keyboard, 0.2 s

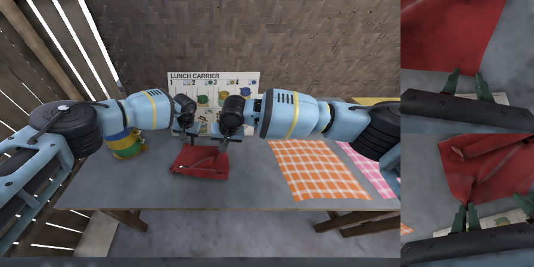R 95 434 354, 0 98 21, -99 -2 10, 7. L -57 485 414, 0 100 1, -96 0 28, 34. Base. Head 0 46. Camera 1305, 0 72 70, 100 0 0

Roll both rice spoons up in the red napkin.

R> x1 L> f4
